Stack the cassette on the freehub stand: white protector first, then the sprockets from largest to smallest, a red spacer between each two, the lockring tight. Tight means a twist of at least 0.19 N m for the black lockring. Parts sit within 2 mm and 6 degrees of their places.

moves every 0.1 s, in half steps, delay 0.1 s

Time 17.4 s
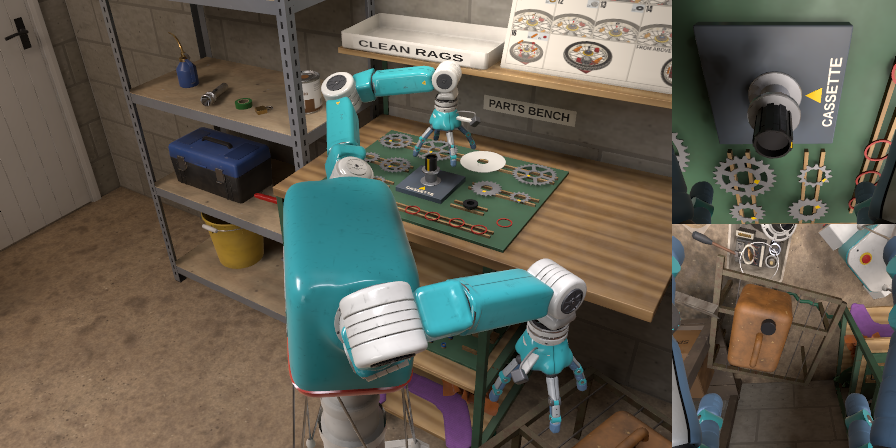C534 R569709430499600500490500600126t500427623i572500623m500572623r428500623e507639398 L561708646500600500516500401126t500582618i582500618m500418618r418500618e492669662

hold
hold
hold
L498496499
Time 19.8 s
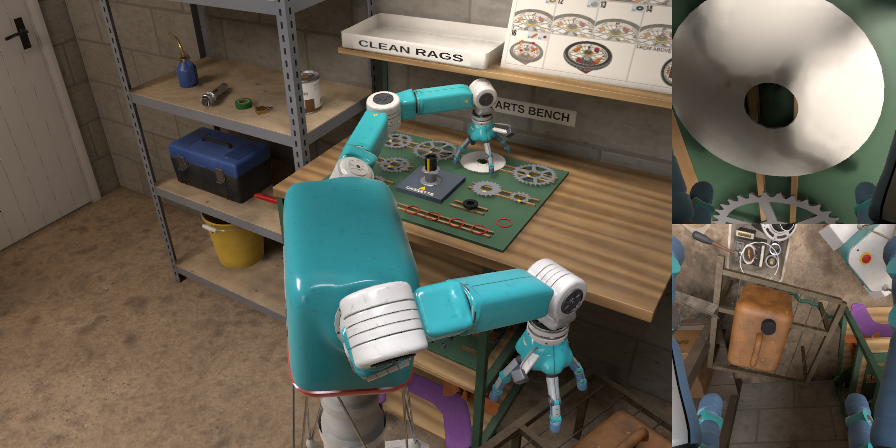C534 R570709430499600500490500600126t500427623i572500623m500572623r428500623e507639398 L596734682505600507516506401126t500582618i582500618m500418618r418500618e522685661

L500498504
hold
hold
hold
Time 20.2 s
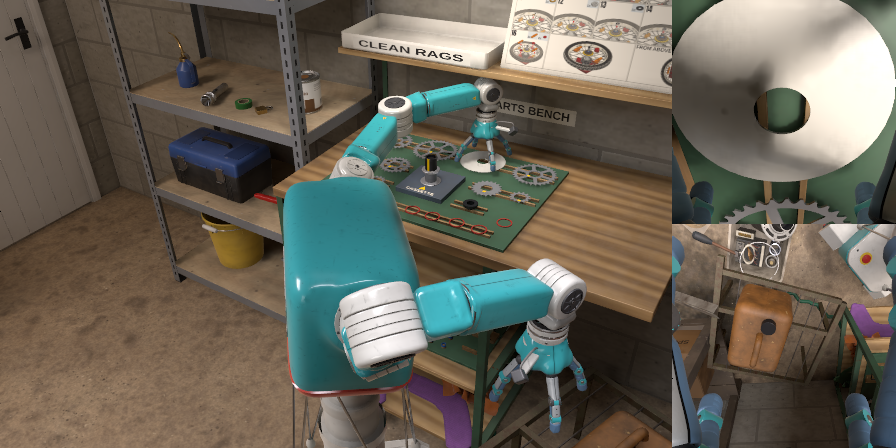C534 R569709430499600500490500600126t500427623i572500623m500572623r428500623e507639398 L596735683500600500515500401126t500582618i582500618m500418618r418500618e528687659

hold
hold
L499498502
L499498502
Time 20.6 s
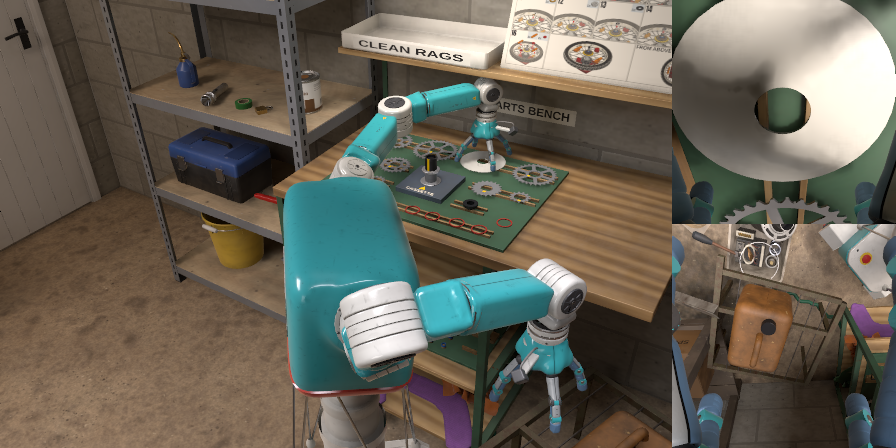C534 R569709430499600500490500600126t500427623i572500623m500572623r428500623e507639398 L597735683500600500516500401126t500582618i582500618m500418618r418500618e528687659

hold
hold
L498508499
L498518499
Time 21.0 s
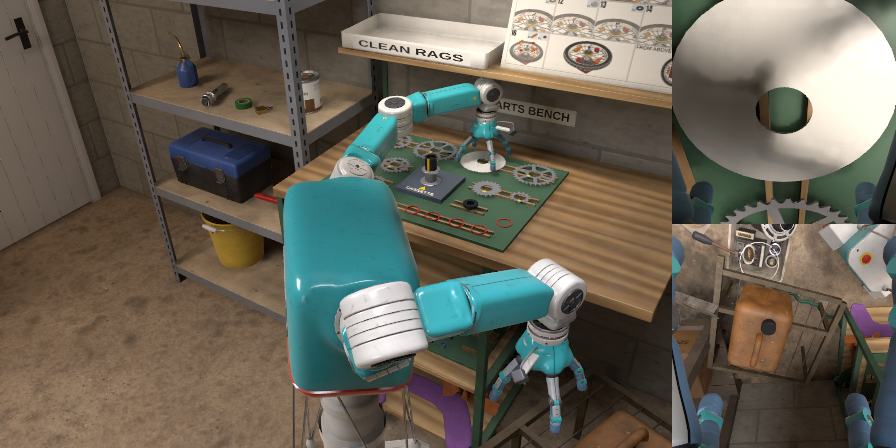C534 R569709430499600500490500600126t500427623i572500623m500572623r428500623e507639398 L597735683500600500516500401126t500582618i582500618m500418618r418500618e528687659

L498522499
L500520500
L500510500
hold
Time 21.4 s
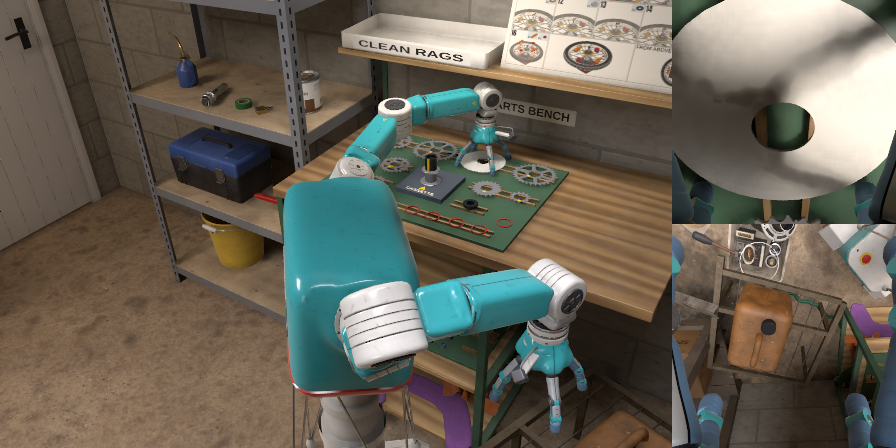C534 R569709430499600500490500600126t500427623i572500623m500572623r428500623e507639398 L597740683500600500516500401126t500582618i582500618m500418618r418500618e528689659

L498500499
hold
Lt500495503i495500503m500504503r505500503
L500494500t500494503m500505503
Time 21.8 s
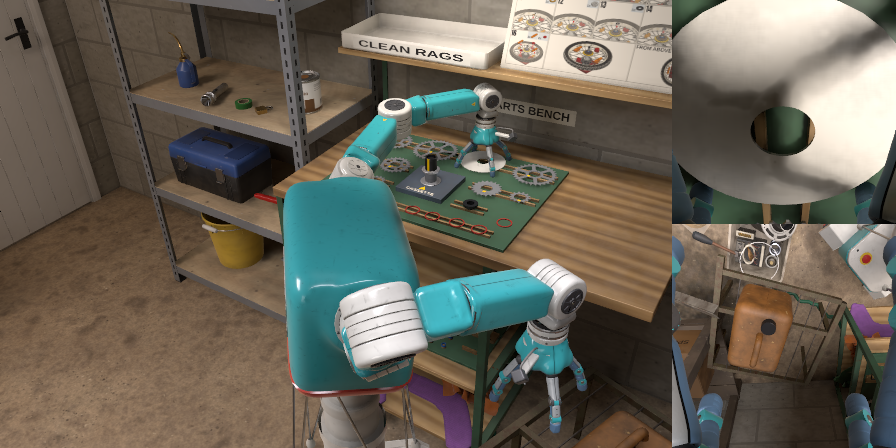C534 R569709430499600500490500600126t500427623i572500623m500572623r428500623e507639398 L597740683500600500516500401126t500582618i582500617m500418618r418500618e528689660

L500490500t500494503i495500503m500506503r505500503
Lt500496502i495500503m500507504r505500503
Li495500503r505500503
Li495500503m500505502r505500502
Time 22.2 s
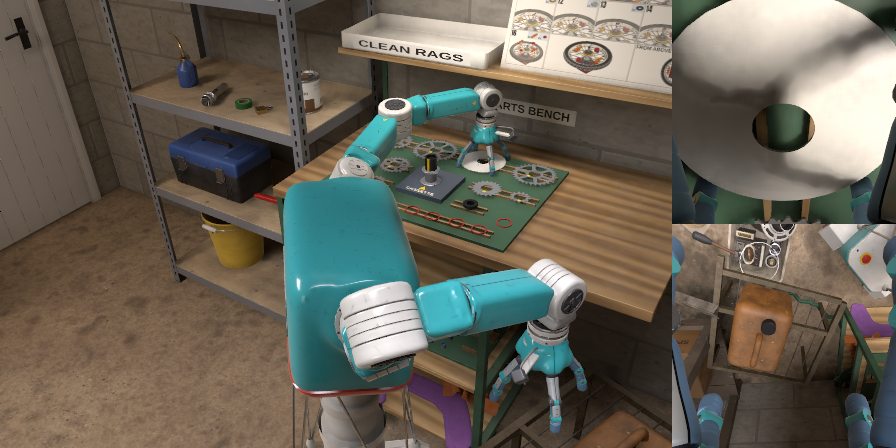C534 R570709430499600500490500600126t500427623i572500623m500572623r428500623e507639398 L597739683500600500516500401126t500577621i578500620m500423621r423500621e528688659

Lt500498501i494500502m500507501r506500501
Lt500497502i493500502r505500501
Lt500496502i498500501m500499500r498500500
Lt500498501i494500503m500506503r507500503
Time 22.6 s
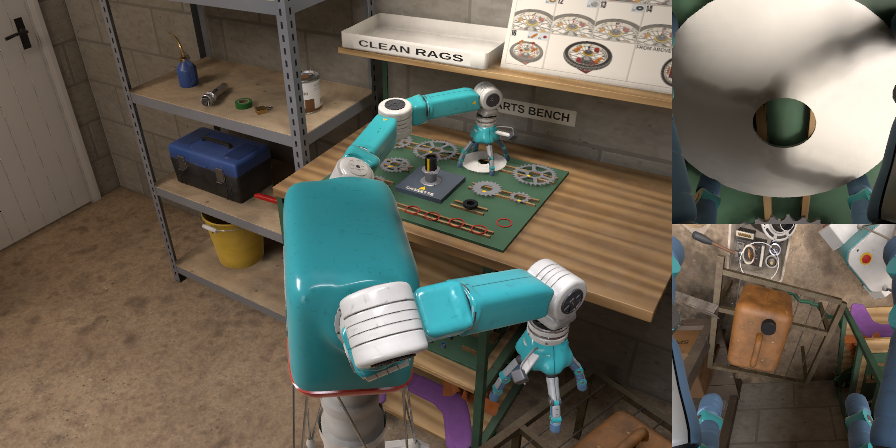C534 R569709430499600500490500600126t500427623i572500623m500572623r428500623e507639398 L597739683500600500516500401126t500575621i575500622m500428622r427500622e528688659

L497496501t500496501i492500503m500511504r512500504
L496486498504500497500t500497501
L495476496507500495500m500509503r509500503
L492472489517500488500i492500503
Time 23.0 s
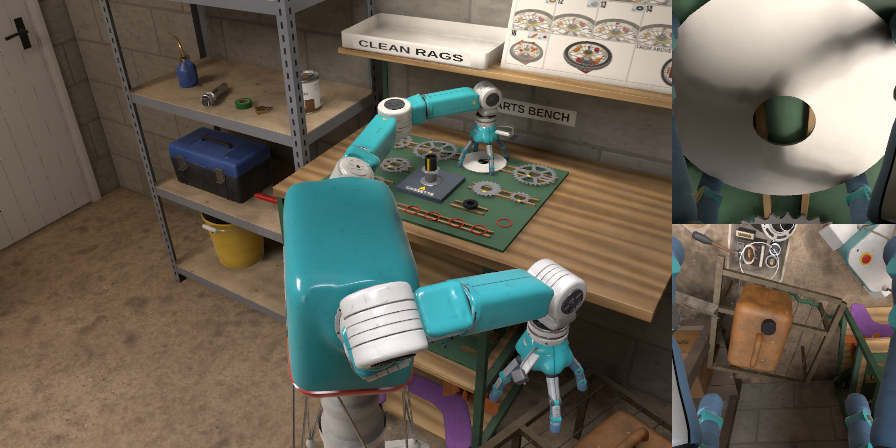C534 R570709430499600500490500600126t500427623i572500623m500572623r428500623e507639398 L597738683501600501515501401126t500575622i574500622m500429623r428500623e527688660

L488474483527500482500m500507502
L482476478527500480500t500495502
L479472474524500483500
L474462470518500486500
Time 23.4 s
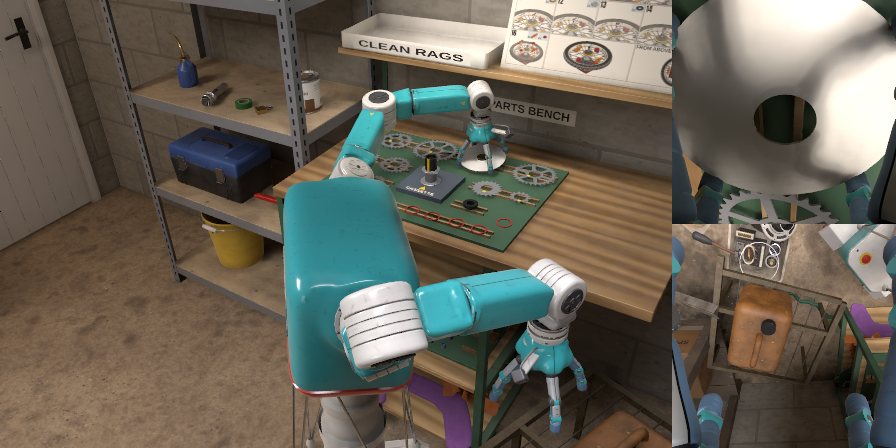C534 R569709430499600500490500600126t500427623i572500623m500572623r428500623e507639398 L594733680512598517517515403126t500576622i574500622m500429623r428500623e516682663

L467452467514500489500
L455436465504500497500
L444426464494500504500
L435428460487500509500i492501503m500506502r508501502
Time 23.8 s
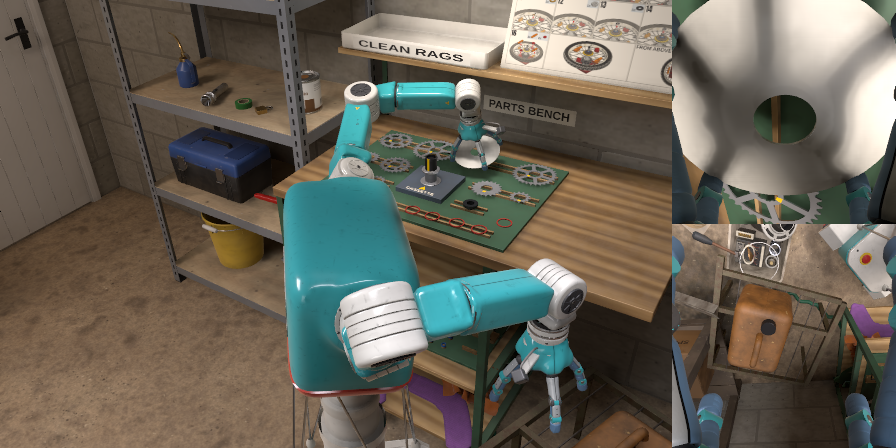C534 R569709430499600500490500600126t500427623i572500623m500572623r428500623e507639398 L587723674520594527518523405126t500575622i574500622m500429623r428500623e504676664

L426440456485500513500i492501503r508501502
L419460452480500515500i492502503r508502502
L413482450476500517500i491502503r508502503
L414492448474500517500i492502503r508502503
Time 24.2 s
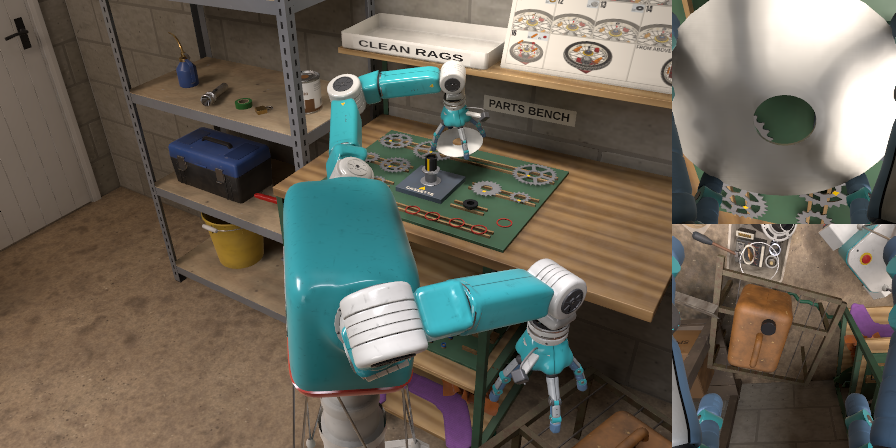C534 R569709430499600500490500600126t500427623i572500623m500572623r428500623e507639398 L571711664512598516516514402126t500575622i574500622m500429623r428500623e494670663

L421500453477500516500i492502503r508502503
L445514467483500512500i492502503r509502503
L471524482492500507500i492502503r509502503
L489518495i492502503r509502503
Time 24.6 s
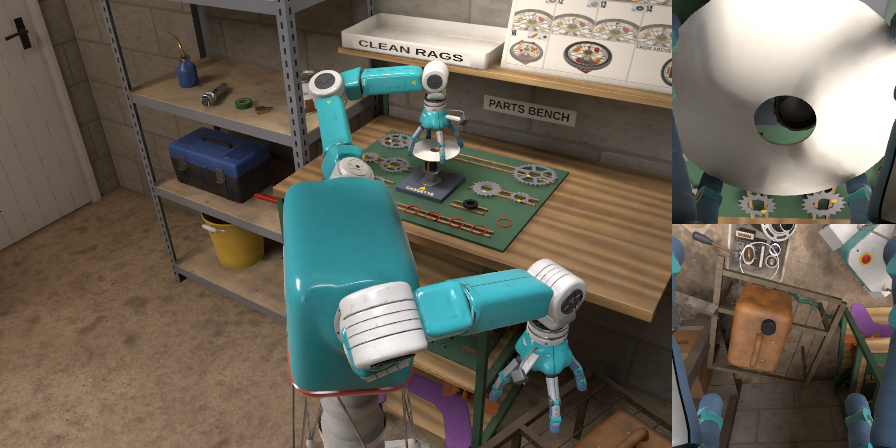C534 R569709430499600500490500600126t500427623i572500623m500572623r428500623e507639398 L555711654501600501515501401126t500575622i574500622m500429623r428500623e483666660

Li492502503r509502503
Lt500495502i492502503m500506502r509502503
Li492502503r509502503
Li491502503r509502503
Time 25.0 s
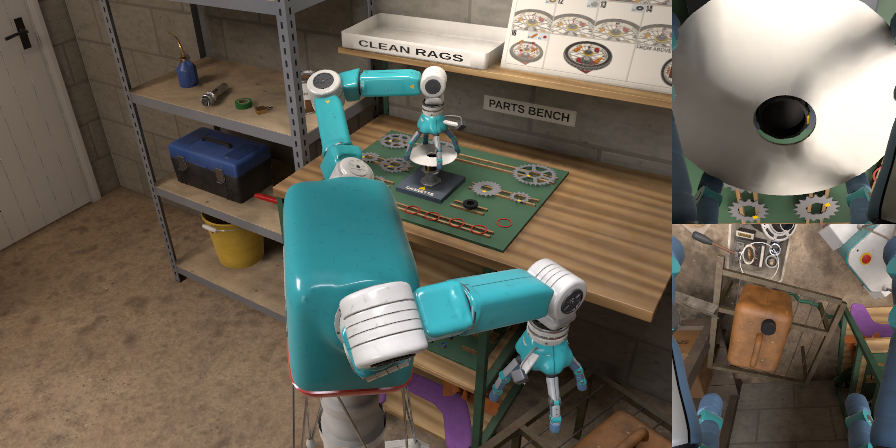C534 R569709430499600500490500600126t500427623i572500623m500572623r428500623e507639398 L554714653500600500515500401126t500575622i574500622m500429623r428500623e482666660

L494504504498500499500i491502503r509502503
L490510506i491502503r509502503
L493514505i492502503r509502503e493504501
L497516501i492502503m500506502r509502503
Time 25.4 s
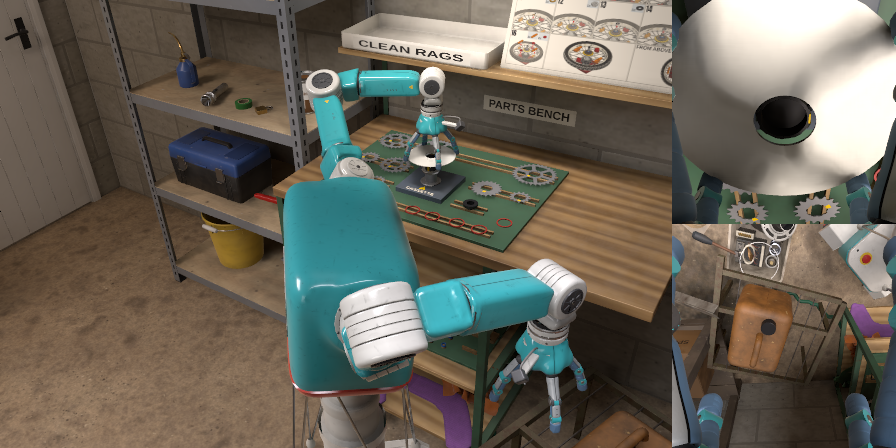C534 R569709430499600500490500600126t500427623i572500623m500572623r428500623e507639398 L553715654500600499515499401126t500575622i574500622m500429623r428500623e480665659

L500522500i492502503r509502503
L500532500t500495502i492502503r509502503
L498534499i492502503r509502503
L498530499i491502503r509502503
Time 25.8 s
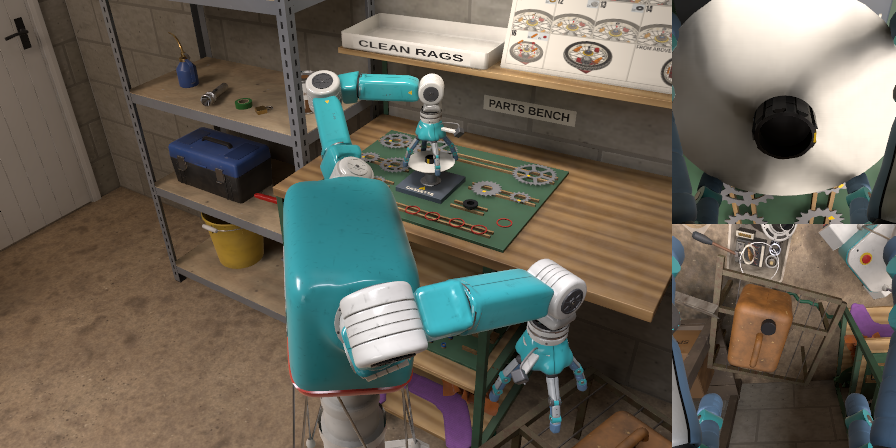C534 R569709430499600500490500600126t500427623i572500623m500572623r428500623e507639398 L553721654500600499515499401126t500575622i574500622m500429623r428500623e480666660

L500518500i491502503r509502503
Li491502503m500506502r509503503
Li491503503r509503503
Li491502503r509503503
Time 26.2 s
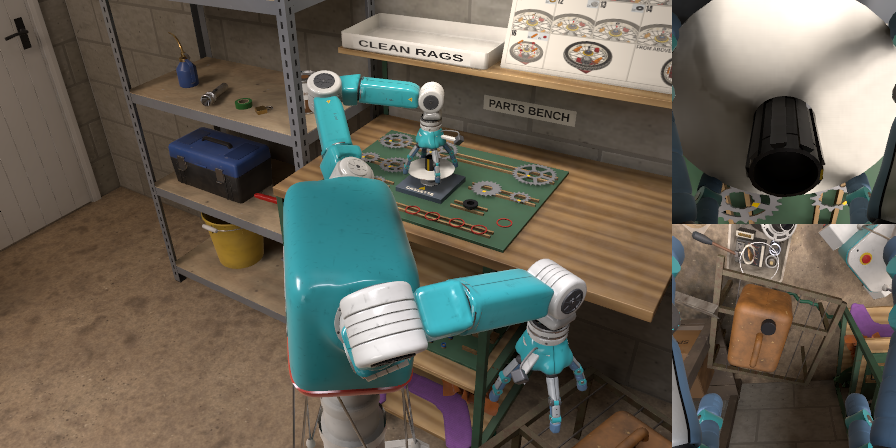C534 R569709430499600500490500600126t500427623i572500623m500572623r428500623e507639398 L553726654500600499515499401126t500574622i574500622m500429623r428500623e481666660

Lt500496501i494502502m500504501r507502502
L497496501t500499501i498501501m500501501r502501501
Lt500501500i501500500m500499500r499500500
L500496500t500502499i502500499m500498500r498500499
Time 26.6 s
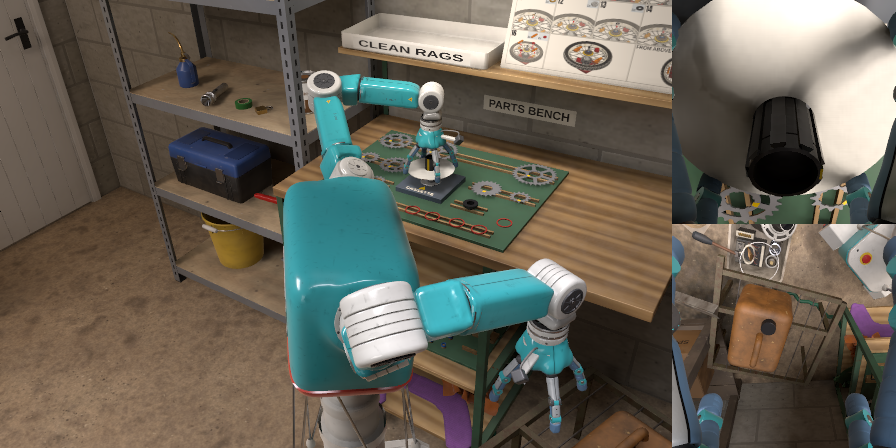C534 R569709430499600500490500600126t500427623i572500623m500572623r428500623e507639398 L553725654500600499515499401126t500575622i574500622m500428623r428500623e480666660

L500496500t500503498i503500499m500497499r497500499
L500492500t500504497i504500498m500496498r496500498
L498488499t500504497i505500497m500494496r494500496
L498484499i503500498m500495497r495500497
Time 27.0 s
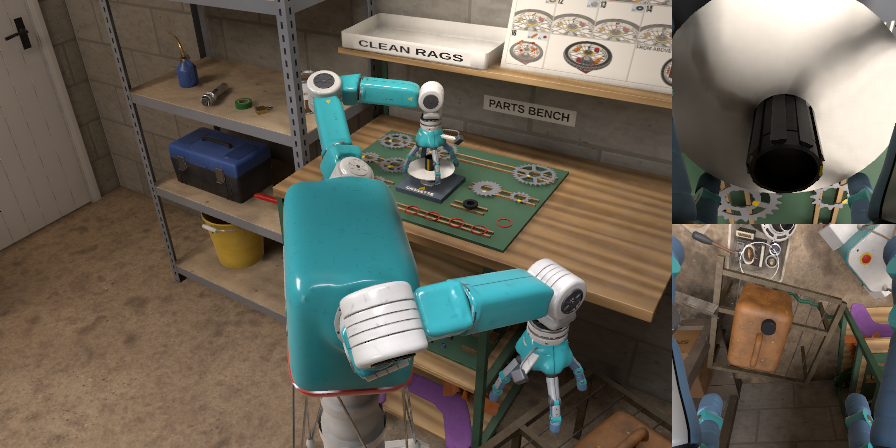C534 R569709430499600500490500600126t500427623i572500623m500572623r428500623e507639398 L553725654500600499515499401126t500578620i578500621m500425622r425500622e480666660

L500482500t500501500
L500486500
hold
Lt500499500
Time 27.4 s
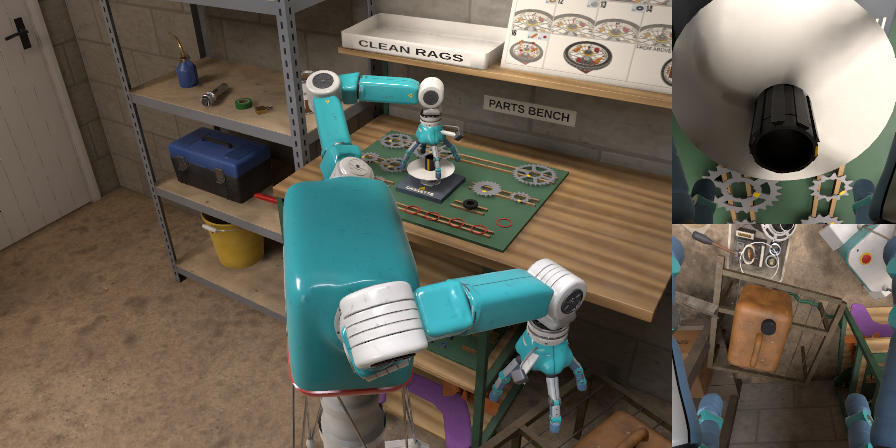C534 R569709430499600500490500600126t500427623i572500623m500572623r428500623e507639398 L553722654500600499515499401126t500581619i580500619m500420619r420500619e480666660

hold
hold
Lt500499501i502500499m500501501r497500499
Lt500497502i508500496m500503502r492500496
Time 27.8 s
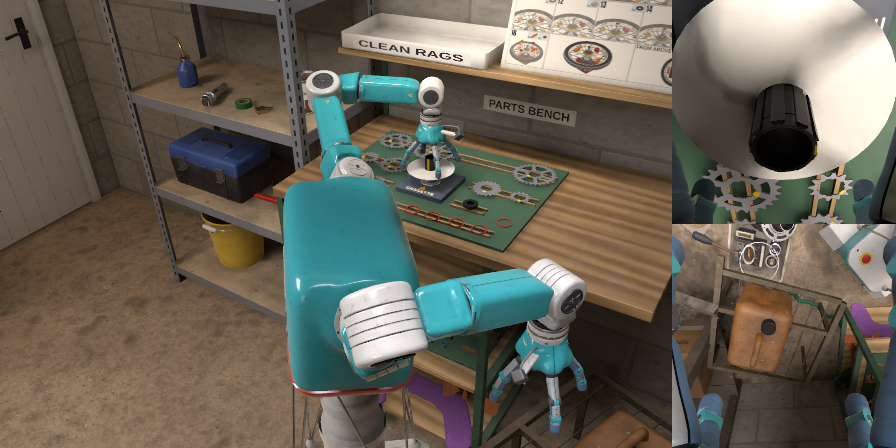C534 R569709430499600500490500600126t500427623i572500623m500572623r428500623e507639398 L553722654500600499515499401126t500580619i580500619m500420619r420500619e480666660

Lt500495503i512500492m500506503r491500494
Lt500494503i511500493m500506503r488500492
Li509500493r492500494
Lr494500496
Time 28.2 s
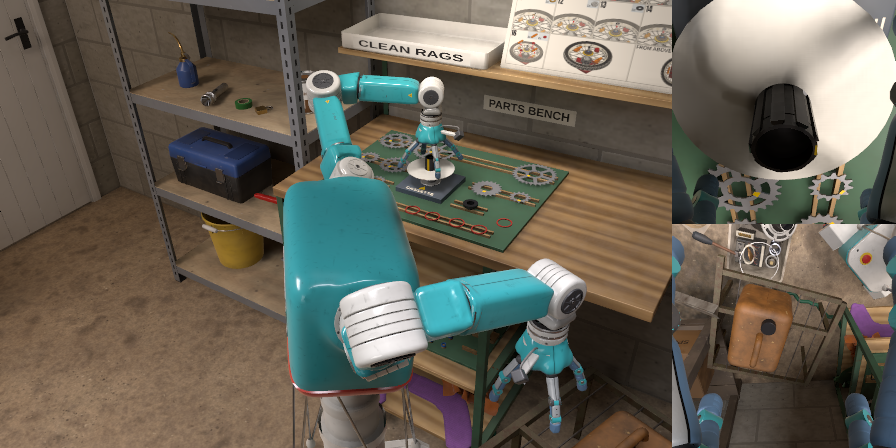C534 R569709430499600500490500600126t500427623i572500623m500572623r428500623e507639398 L553722654500600499515499401126t500575622i591500613m500425622r411500614e480666660

Lt500499501r497500497
Li502500498
L499494502t500496500i502500498m500505500
L499480502t500488500m500513500
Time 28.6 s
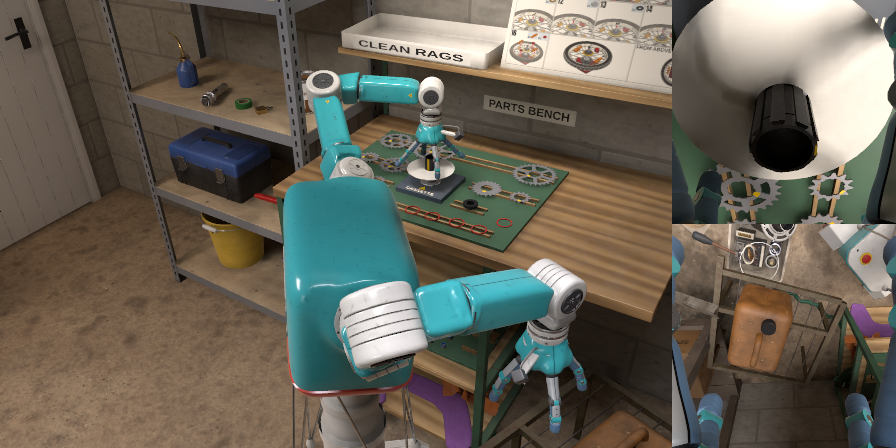C534 R569709430499600500490500600126t500427623i572500623m500572623r428500623e507639398 L553722654500600499515499401126t500573623i594500610m500427623r405500610e480666660

L500462500t500488500m500513500
L500442504t500490500m500512500
L501432516503504499500t500493500m500512500
L503452539507516495500t500495500m500512500
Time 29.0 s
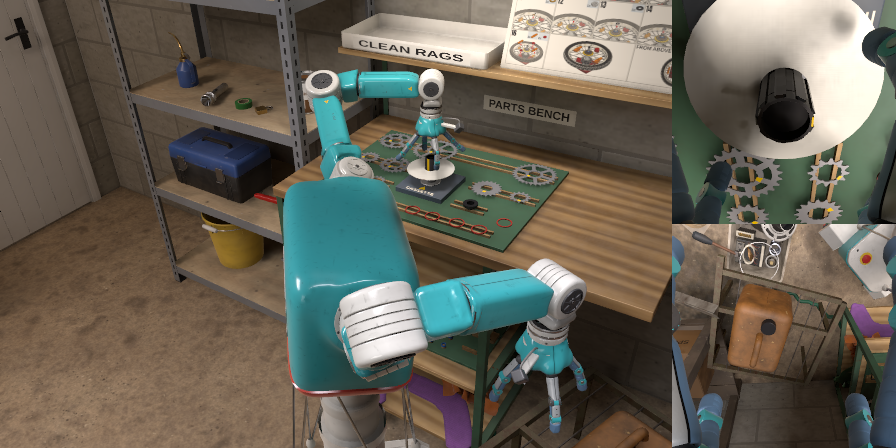C534 R569709430499600500490500600126t500427623i572500623m500572623r428500623e507639398 L553715655500600499515499401106t500560623i594500610m500441623r407500612e480666659

L505480563512526493500t500495500m500512500
L506496576514530494500t500494499m500512497
L507500579517532493500t500493500m500512494
L508498577517532493500t500492500m500510493
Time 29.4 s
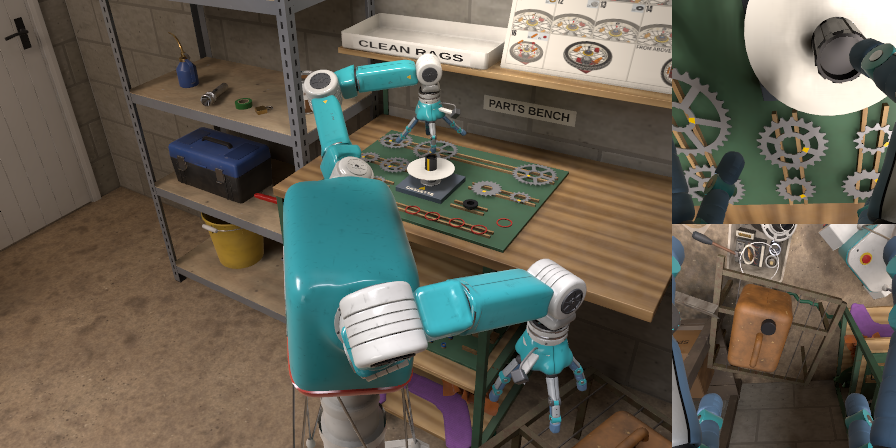C534 R569709430499600500490500600126t500427623i572500623m500572623r428500623e507639398 L554709667505600506499506400085t500553623i594500610m500455623r407500612e480665659

L506498576516530494500t500491500
L506504576518530495500t500492497
L508514577518528495500t500491494m500501499
L508530577515524496500t500495495
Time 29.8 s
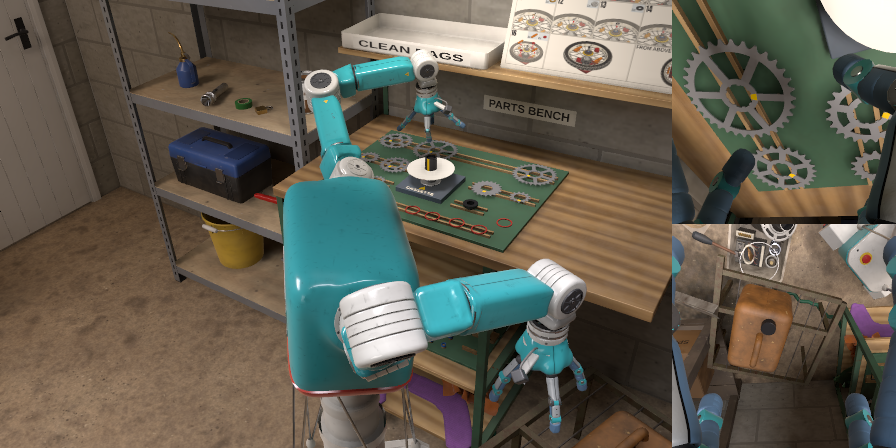C534 R569709430499600500490500600126t500427623i572500623m500572623r428500623e507639398 L556709684512598517477519405064t500543623i594500610m500465616r407500612e479665659

L507548574512520497500t500495495
L504568553509514500500t500497500i502500498m500504499r497500497
L502580528t500496500i499500500m500508497r498500499
L506568516497502501500t500500499i502500498m500499500r496500497
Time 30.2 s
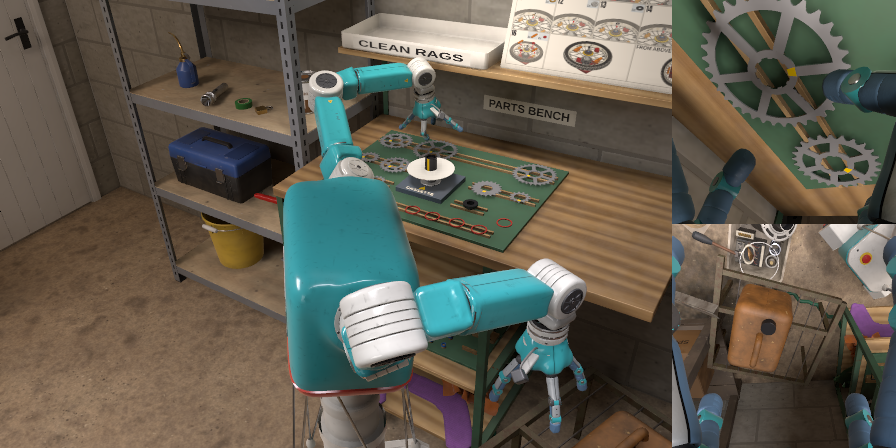C534 R569709430499600500490500600126t500427623i572500623m500572623r428500623e507639398 L558720699517596523463528411056t500535617i594500610m500466615r407500612e482666660

L510550516491500505500t500500498i502500498r497500497
L515536520482500514500t500501498i502500498r497500498
L517526524475500519500i502500498r498500498
L519518525473500518500i502500498
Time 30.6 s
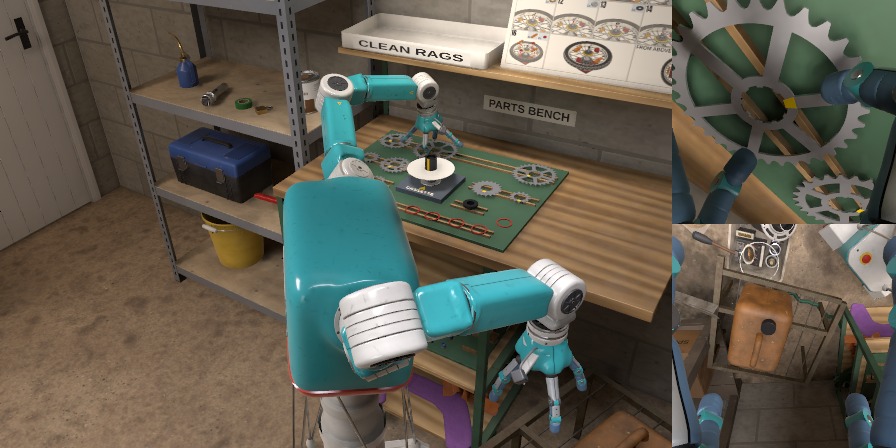C534 R569709430499600500490500600126t500427623i572500623m500572623r428500623e507639398 L560732703512598517461520410055t500535616i592500612m500466615r406500610e489671663

L516512523477500516500i505500496
L509506513487500509500
hold
hold
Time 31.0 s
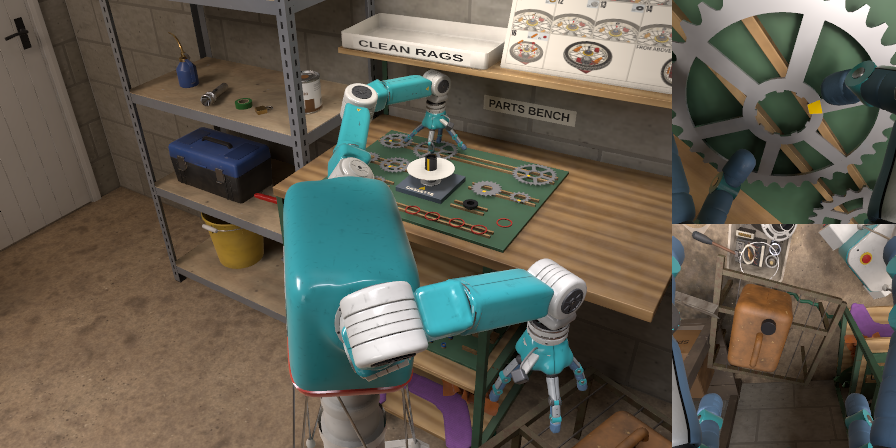C534 R570709430499600500490500600126t500427623i572500623m500572623r428500623e507639398 L563736707501600500460500408056t500535615i594500611m500465615r404500608e504679665

hold
hold
L500504500
L498512499
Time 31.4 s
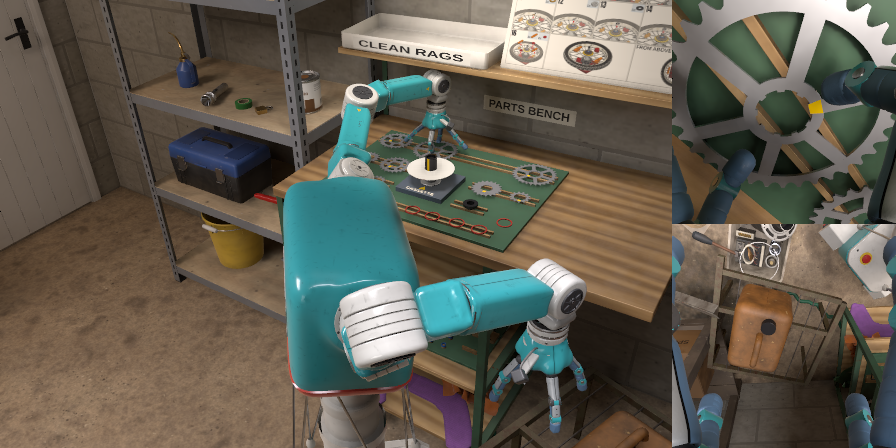C534 R569709430499600500490500600126t500427623i572500623m500572623r428500623e507639398 L563736707501600500460501408056t500535615i596500609m500465615r403500608e504679665

L498516499500498500500
L499514502
hold
L500500500
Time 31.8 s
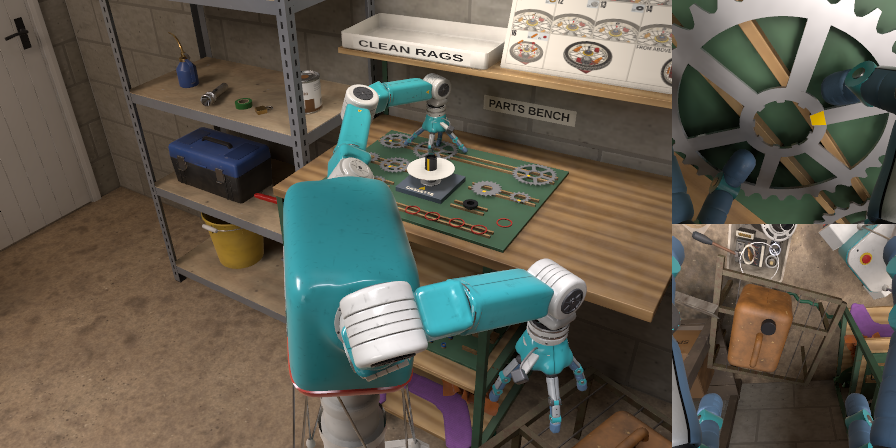C534 R569709430499600500490500600126t500427623i572500623m500572623r428500623e507639398 L563739707501600501461501408056t500535615i596500609m500465615r403500608e504680665

hold
hold
Lt500495496m500505496
hold
Lm500505497
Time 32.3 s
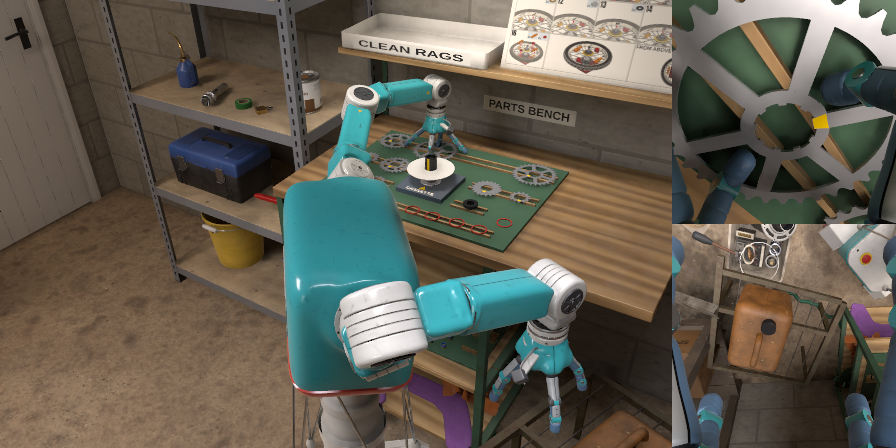C534 R569709430499600500490500600126t500427623i572500623m500572623r428500623e507639398 L563739707501600501461501408054t500534614i596500609m500466615r403500608e504680665

Lm500504499
Lm500504500
Lt500499500m500506500
Lt500498500m500501500
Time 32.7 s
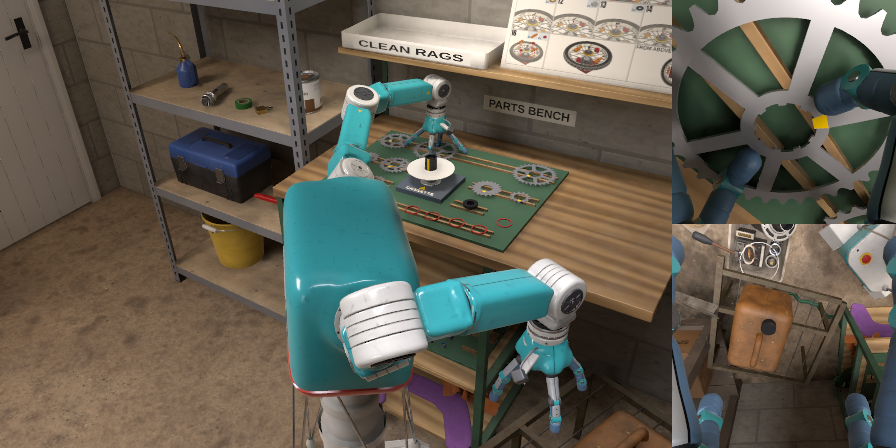C534 R569709430499600500490500600126t500427623i572500623m500572623r428500623e507639398 L563739707501600501461501408045t500530611i596500609m500472612r403500608e504680665

Lt500501501m500501499
Lt500498499i499500500m500505497r502500501
Lt500498499i498500502m500507497r505500504
L498492499i497500502
L495480496504500497500t500497499i498500502m500507497
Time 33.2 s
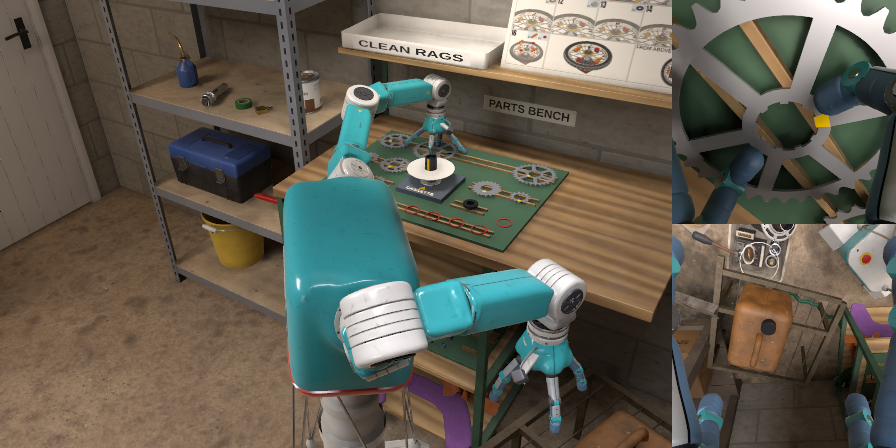C534 R569709430499600500490500600126t500427623i572500623m500572623r428500623e507639398 L563739707501600501461501408043t500530611i594500611m500473611r406500610e504680665

L493472492511500492500t500495498i497500502m500507497r504500503
L489474486520500485500t500494497i495500504m500508496r505500504
L484474479527500482500m500509496r505500504
L480468473524500483500t500493497i494500504m500510496r506500504
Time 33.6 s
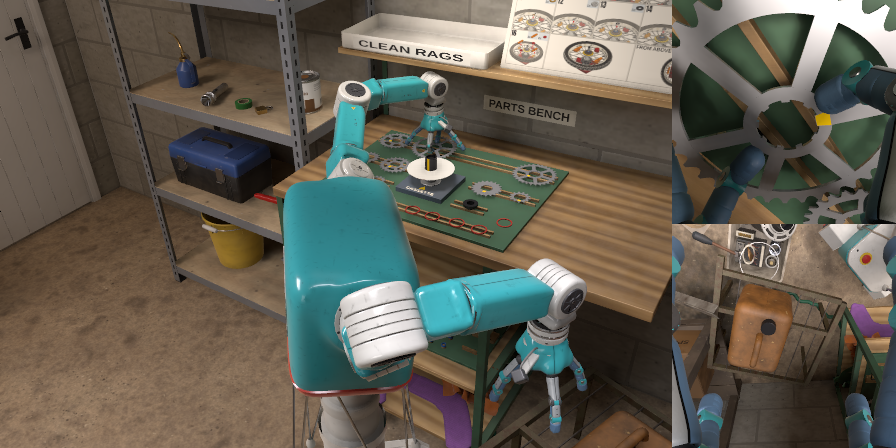C534 R569709430499600500490500600126t500427623i572500623m500572623r428500623e507639398 L562735706506599509461511408043t500531612i590500614m500474611r410500613e497675664

L480454473519500484500t500492496i497500502m500511495r506500504e437470483
L486434478511500490500i497500502r506500503
L490422475i496500502r506500503
L493420459496496500500r506500503
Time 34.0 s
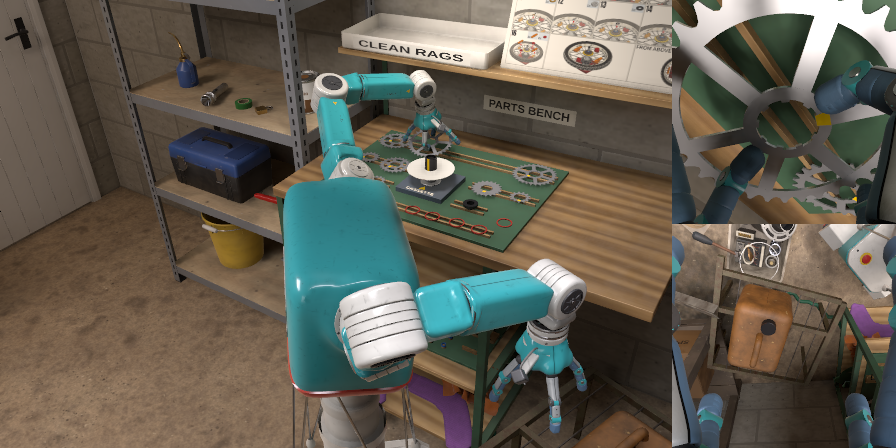C534 R569709430499600500490500600126t500427623i572500623m500572623r428500623e507640398 L559726701517596523464528411043t500530612i585500617m500474611r417500618e483668661

L494430439489492504500
L493446421484490506500i496500502r504500502
L491464412480486508500i495500502
L491480407477482511500
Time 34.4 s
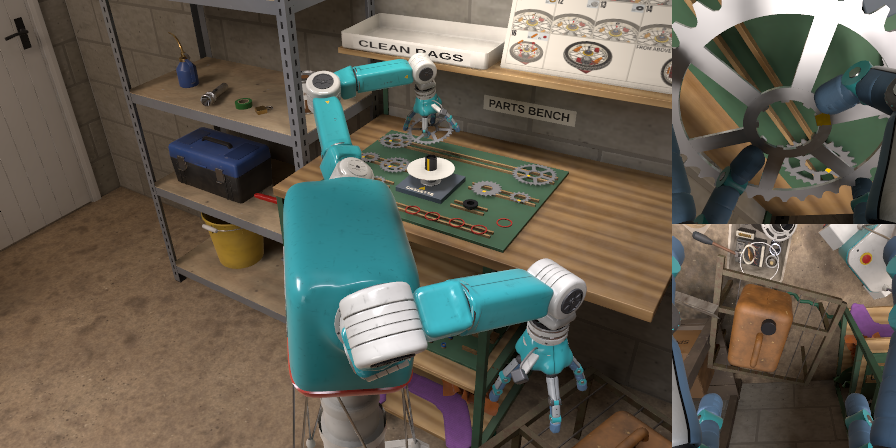C534 R569709430499600500490500600126t500427623i572500623m500572623r428500623e507639398 L557711688514597518467522408043t500530612i581500619m500474611r421500620e480666659

L491492407473480514500i496500502
L491496407473480514500
L491500407473482514500
L490502411475482515500
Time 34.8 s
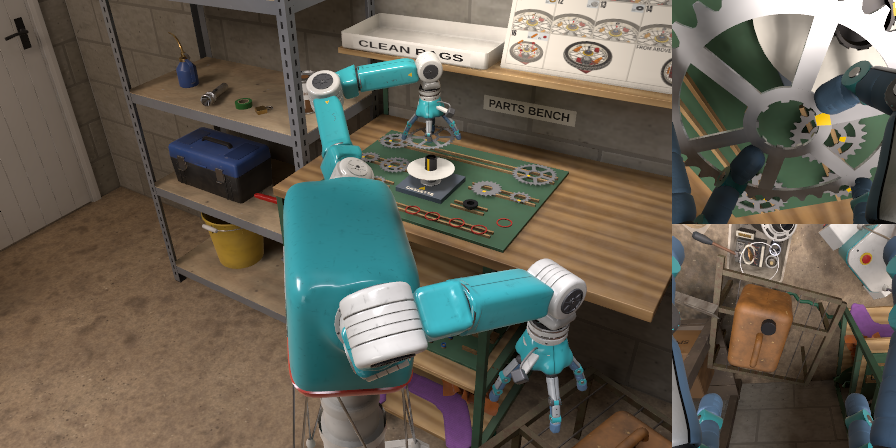C534 R569709430499600500490500600126t500427623i572500623m500572623r428500623e507639398 L555709667504600501480502402043t500530612i578500621m500474611r422500620e481666660

L493512432481486511500
L497526465
L498526490497498501500
L498514499
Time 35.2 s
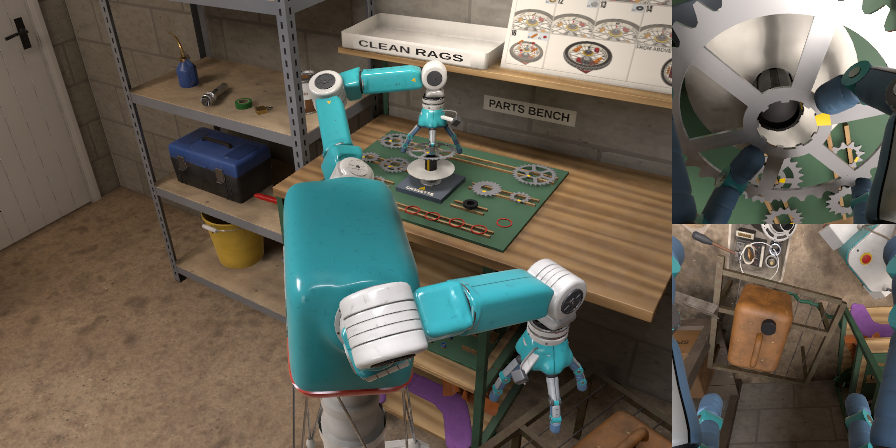C534 R569709430499600500490500600126t500427623i572500623m500572623r428500623e507639398 L553712653497599488490488401043t500530612i578500621m500474611r422500620e483666660

hold
hold
hold
L499500506499500502500
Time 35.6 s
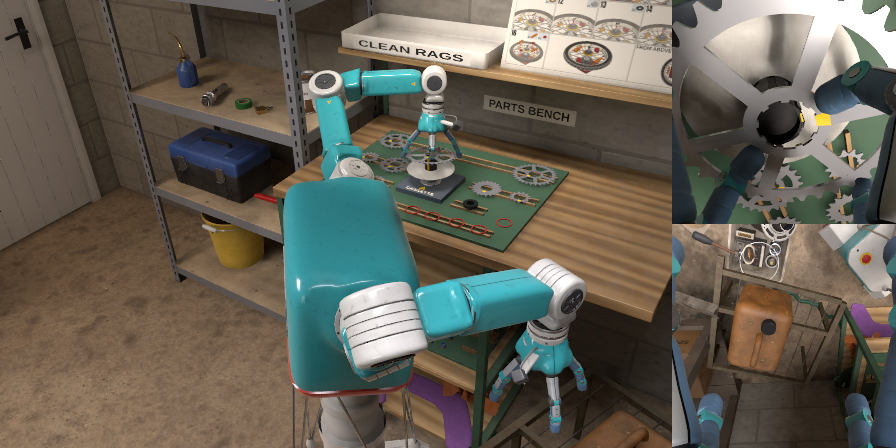C534 R569709430499600500490500600126t500427623i572500623m500572623r428500623e507639398 L553715653497599488490488401043t500530612i578500621m500474611r422500620e483666660

L500504513
L501506512
L500504504
L499502502
